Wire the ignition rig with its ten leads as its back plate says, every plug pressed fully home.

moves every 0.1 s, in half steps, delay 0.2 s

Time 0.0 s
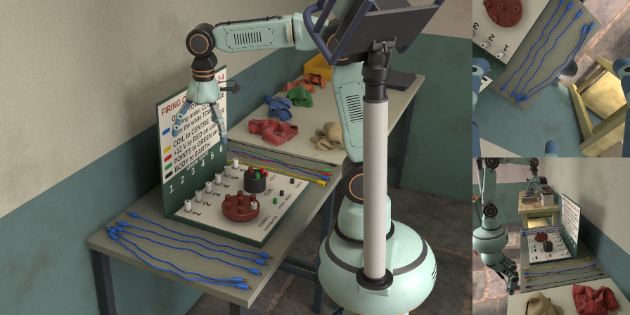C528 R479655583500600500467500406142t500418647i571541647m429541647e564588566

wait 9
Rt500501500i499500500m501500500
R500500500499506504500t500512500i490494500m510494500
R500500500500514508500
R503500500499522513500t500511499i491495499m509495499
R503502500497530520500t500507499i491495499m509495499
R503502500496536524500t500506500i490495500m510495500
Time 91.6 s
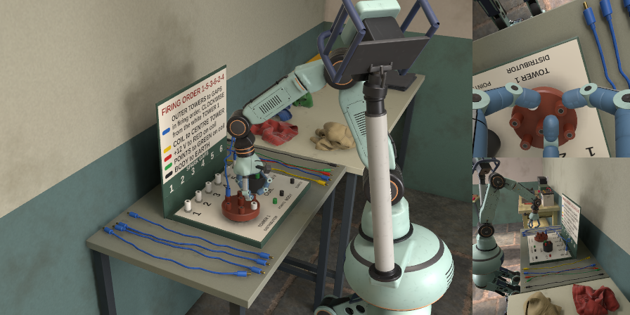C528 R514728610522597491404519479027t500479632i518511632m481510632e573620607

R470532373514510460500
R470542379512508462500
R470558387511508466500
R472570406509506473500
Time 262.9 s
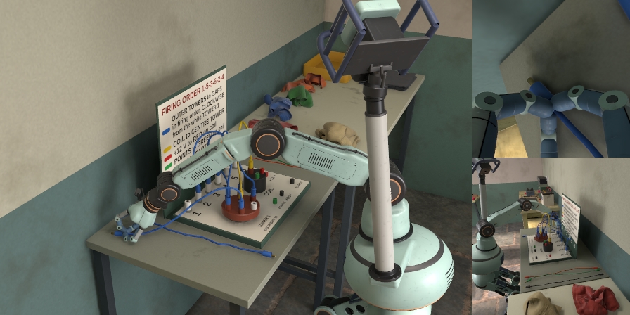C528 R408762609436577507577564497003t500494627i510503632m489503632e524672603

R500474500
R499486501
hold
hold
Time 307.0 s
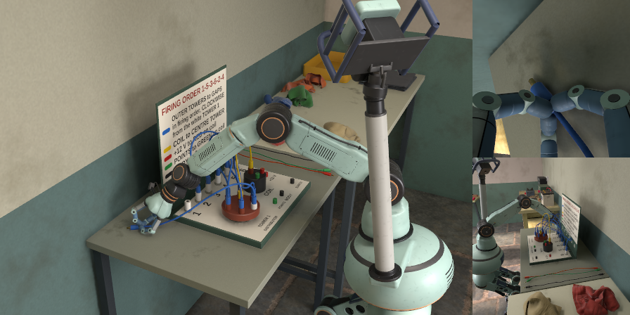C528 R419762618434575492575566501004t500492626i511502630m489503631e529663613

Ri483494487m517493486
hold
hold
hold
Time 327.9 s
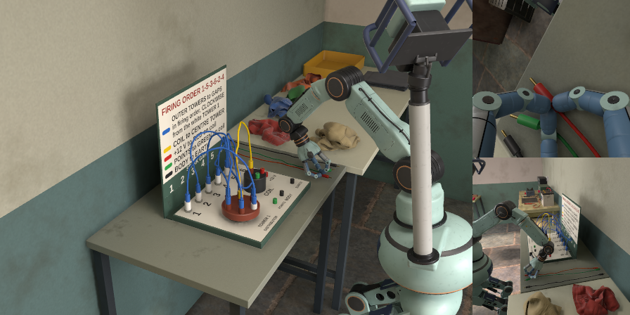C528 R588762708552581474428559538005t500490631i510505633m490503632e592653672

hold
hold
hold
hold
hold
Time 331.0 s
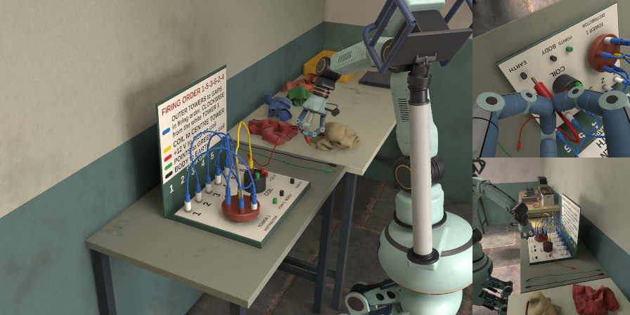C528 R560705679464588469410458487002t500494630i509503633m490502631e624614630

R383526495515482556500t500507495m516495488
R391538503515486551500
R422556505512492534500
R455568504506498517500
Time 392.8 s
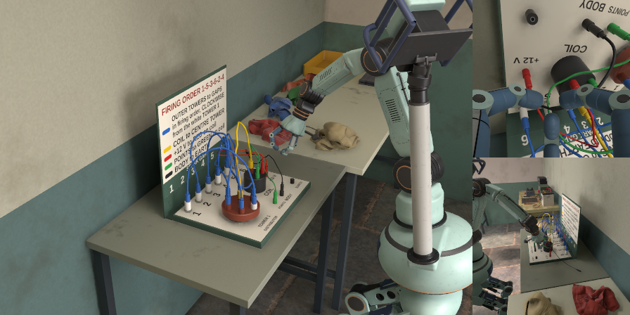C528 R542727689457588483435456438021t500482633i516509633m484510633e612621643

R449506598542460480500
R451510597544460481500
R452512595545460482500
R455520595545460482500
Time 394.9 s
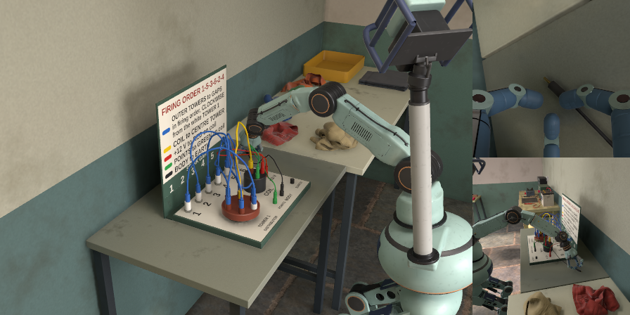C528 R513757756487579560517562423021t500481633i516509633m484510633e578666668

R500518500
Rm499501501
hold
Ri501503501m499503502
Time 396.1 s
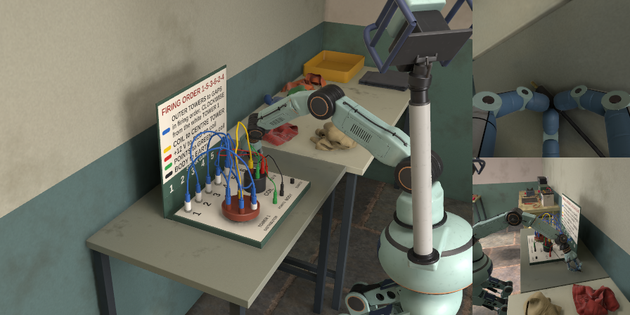C528 R514762756488579560516562423008t500489633i511506634m489505634e577668668

Rt500504498m505498496
Rt500503499i494499497
Ri494498497
Rt500502500i493498496m506498496
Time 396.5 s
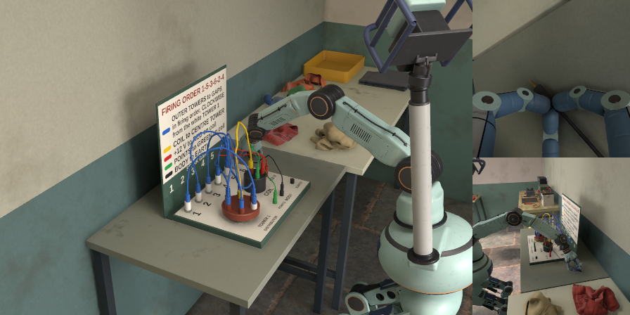C528 R514762756488579560516562423005t500490631i511504632m491504632e577668668

R499506501t500503500i492497495m507497495
R499498501
R500488500i491497494m509497494
R500474500t500503499i490496493m510496492
R500468500
R500478500t500503499i489495492m511495491
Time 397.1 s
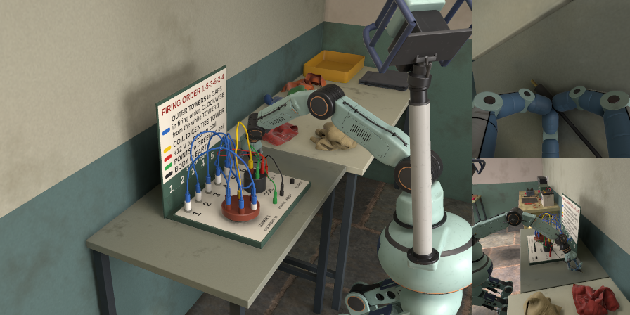C528 R514761756488579560517562423004t500491630i510505633m490504633e578668668

Rt500504498i488495491m512495490
Ri487495490m513495489
Rt500506496i487495490m513495490
Rt500506496i486494490m514494490
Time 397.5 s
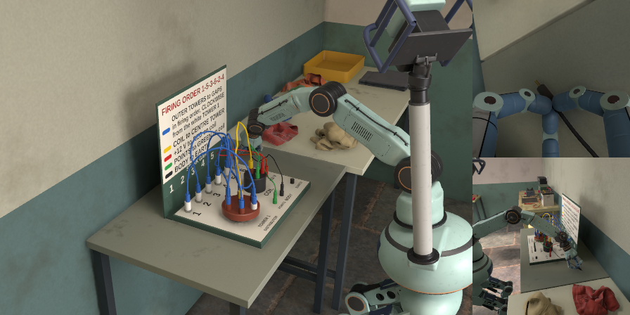C528 R514757756488579560517562423004t500492631i510504633m490504633e578665667

Rt500507496i485494489m514494489
Rm515493489
R500492500t500508495i484493487m516493487
R500474500i483492486m517492486
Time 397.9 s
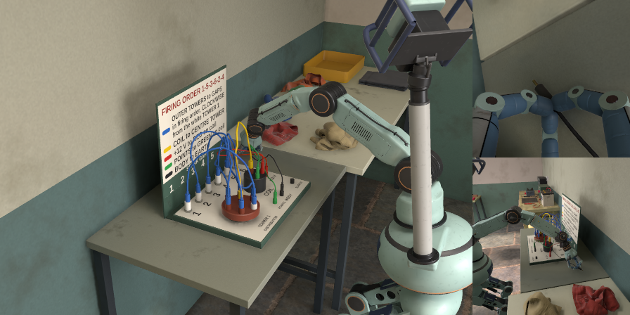C528 R514757756488579560517562423002t500494630i510503633m491503632e578665667

R501454496499500501500
R510438484496502504500
R522434466487508510500
R536446440472516520500
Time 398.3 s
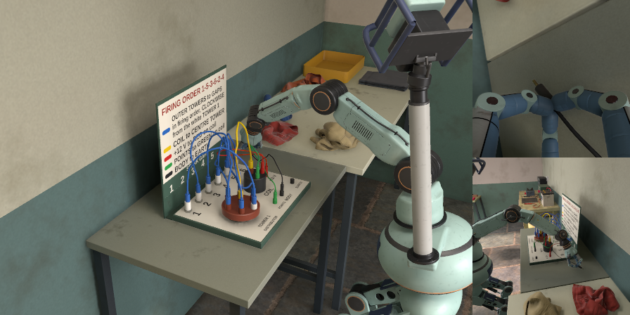C528 R514752756487579560516561423001t500494630i510503633m491504633e579662667

R546460424459522527500
R550470417452526529500
R551476416449528526500
R550478414448530525500
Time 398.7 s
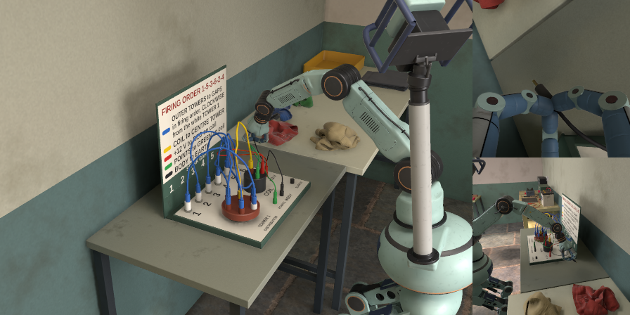C528 R521740744481586547500548412001t500494630i509503633m491504633e588646661

R550478414447530523500
R548478416445530519500
R548474419444528518500
R550470420442528516500
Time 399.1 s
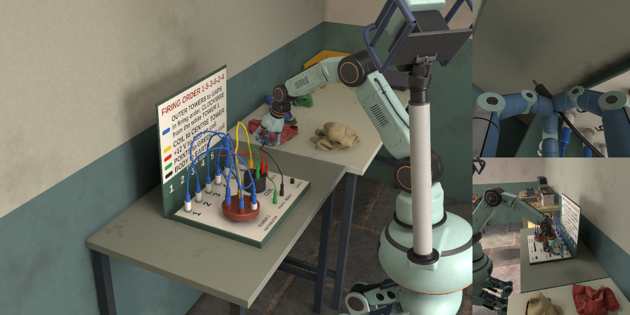C528 R531735725471594519473511404001t500494630i509503633m491504633e599634656

R551468421442528514500
R553472420441528509500
R554482421441526507500
R555494423442524505500
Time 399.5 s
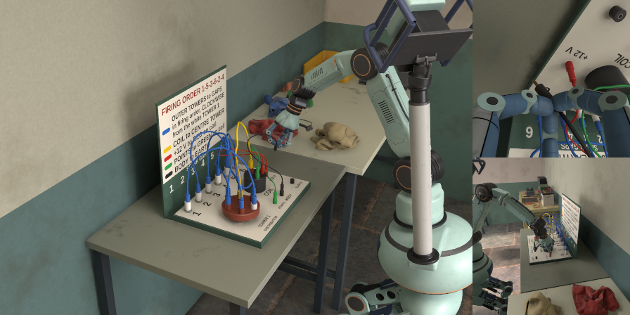C528 R541729707460591489455470416001t500494630i509503633m491504633e608627652

R550514429449520504500
R536540449465512502500
R522558469480504500500
R508554489
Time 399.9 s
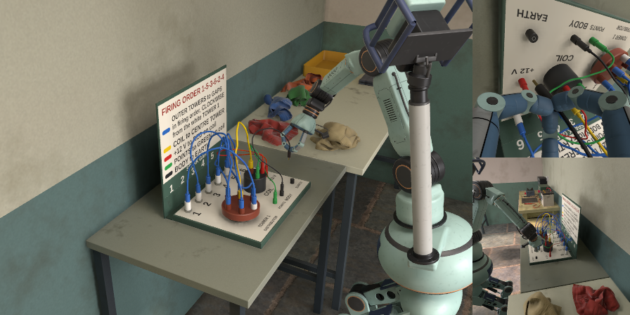C528 R552727689451579463444439444001t500494630i509503633m491504633e613624651

R503540497
R501520499
hold
R500500500
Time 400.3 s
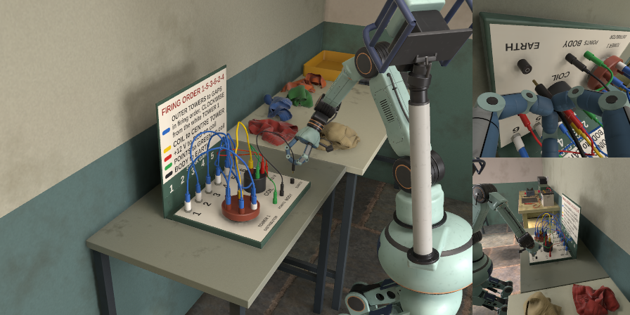C528 R555738685450575457443434451001t500494630i509503633m491504633e611628657

hold
hold
R503510500
R507520498497502500500
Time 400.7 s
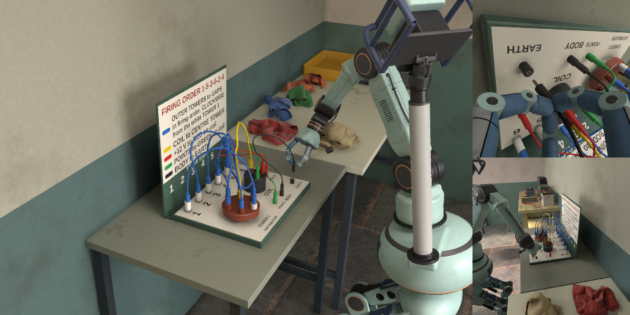C528 R555738685450575457443434450001t500494630i509503633m491504633e611628657

R504518499
R499512499
R493508499
R493506499
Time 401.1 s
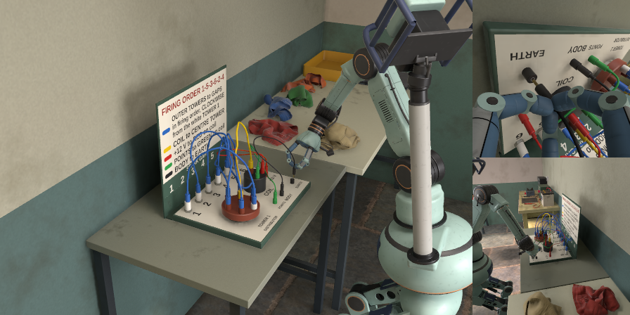C528 R556741685450575456443434452001t500494630i509503633m491504633e610630659

R494504500
R494504500
R497506500
R500506500
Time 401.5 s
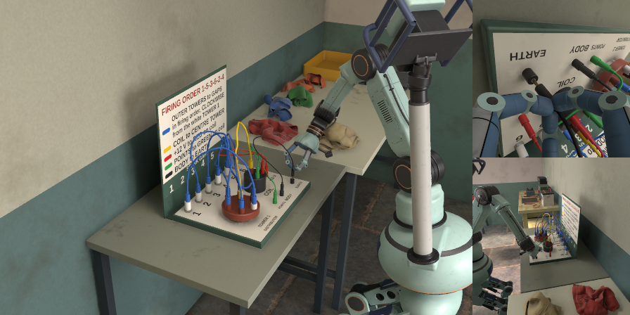C528 R555743685450575456443434452001t500494630i509503633m491504633e609630660

R503506500
R503504500
hold
hold
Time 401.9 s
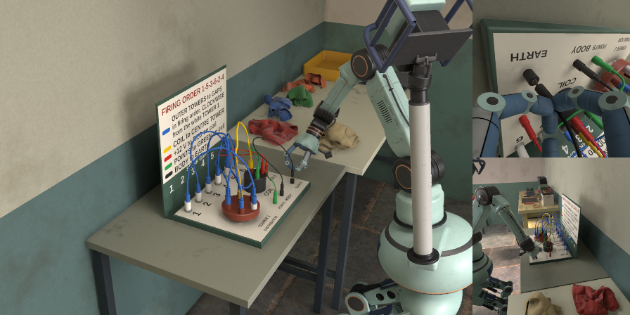C528 R555743685450575456443434452001t500494630i509504633m491504633e609631660

hold
R500508500
R500514500
R500516500
R500516500
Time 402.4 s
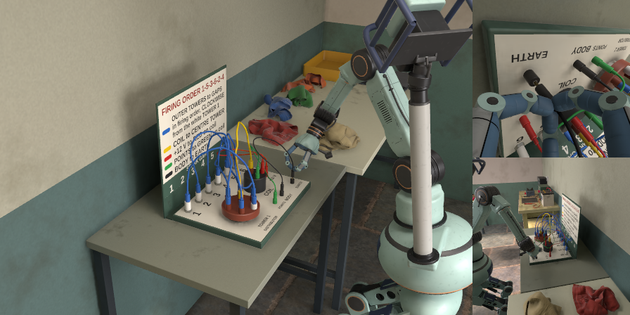C528 R555744685450575456443433452001t500494630i509504633m491504633e609631660

R500516500
R500520500
R499520499
R500518500
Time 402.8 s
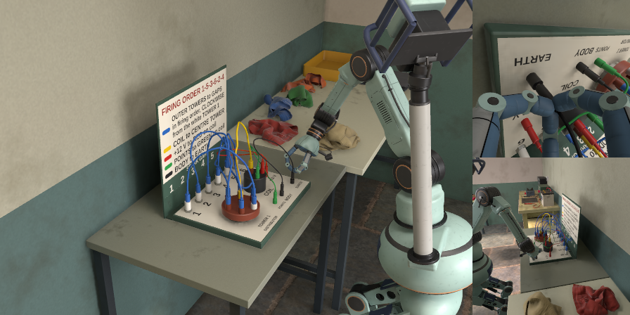C528 R555745685450575456443433452001t500495630i510504633m491504633e608632661

R499518499t500507495
R499518499
hold
hold
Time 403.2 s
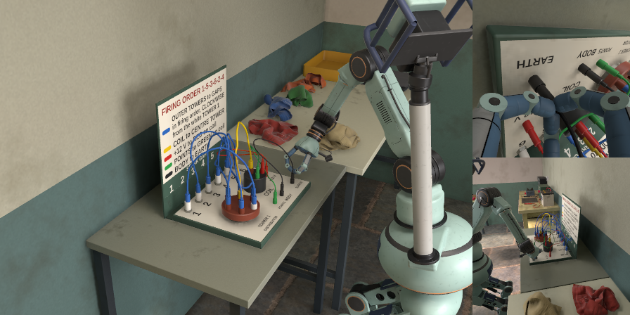C528 R555747685450575456443433452002t500496629i510506632m491506632e608633662

R499506499
R499498499
R499498499
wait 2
Rt500506495i484492487m516492487
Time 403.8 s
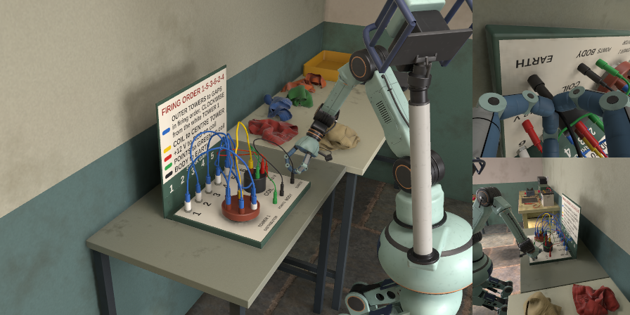C528 R555746685450575456443434452001t500495630i510504633m491504633e608632661

Rt500499499i492497493m508497493
Rt500491502i501502498m498502498
R500500500t500489503i505504500m495504500
Ri506505500m494505500
Rt500494502i505505501m495504501
Rt500498501i502502501m498502501
Rm500500501
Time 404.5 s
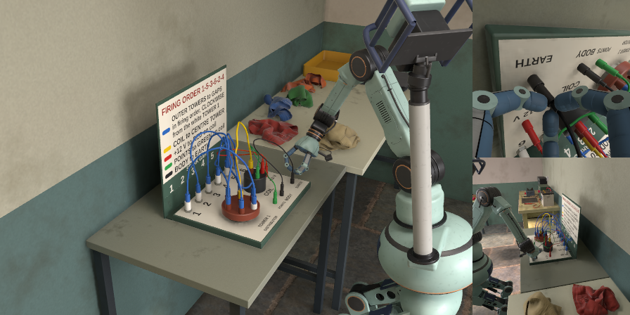C528 R555746685450575456443434452011t500486632i512506632m488506632e608632661

Ri499499500
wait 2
R510488507t500489500i510505500m490506500
R521474518
R534460531
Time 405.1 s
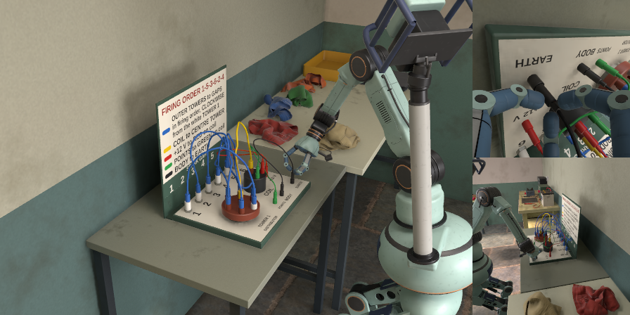C528 R555746685450575456443434452018t500483633i514508633m486508633e608632661

R549452539t500497499
R563456547i501501500
R576464551
R577470553
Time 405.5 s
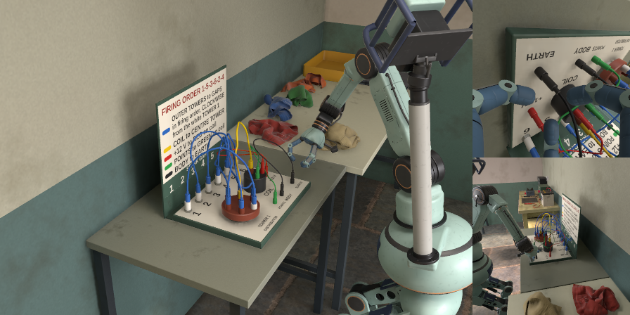C528 R562738691450575457443434452039t500472633i524513633m476514633e613629660

R570476546
R553482535500498500500
R536488523
R517496511
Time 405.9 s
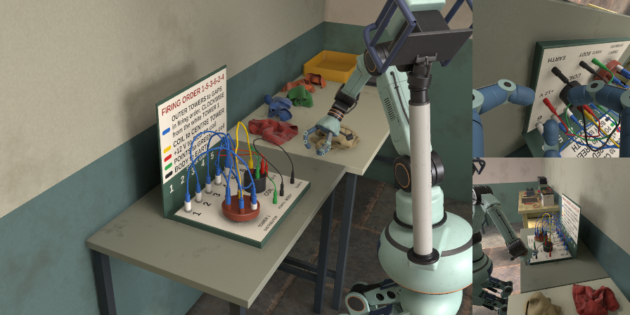C528 R578731701450575456443434452040t500472632i524514633m476514633e620628663

hold
R500500500
hold
hold
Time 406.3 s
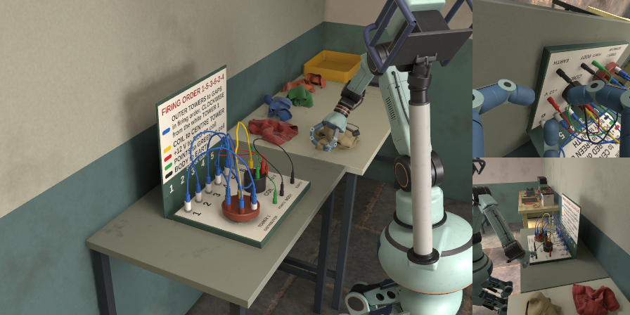C528 R583730704450575456443433451040t500472632i524514633m476514633e622629664

hold
hold
hold
hold
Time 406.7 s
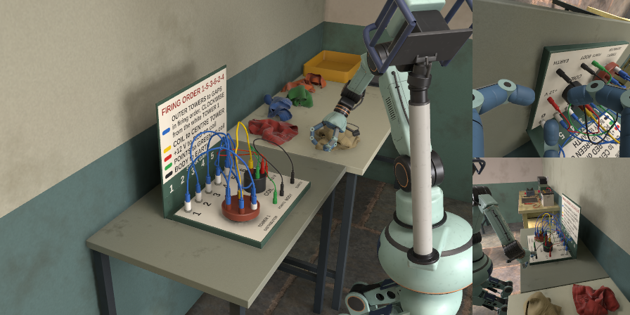C528 R583730705450575456443434451040t500472632i524514633m476514633e622629664

hold
hold
hold
hold
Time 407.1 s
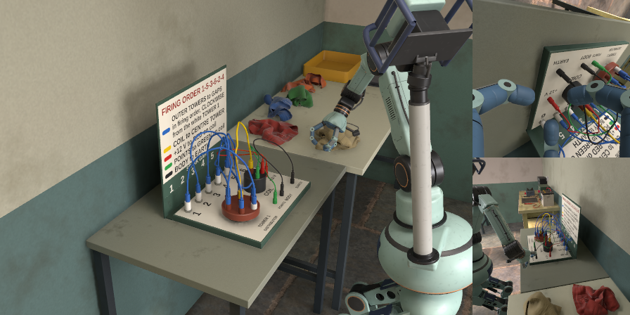C528 R583730704450575456443434451040t500472632i524514633m476514633e622629664

done
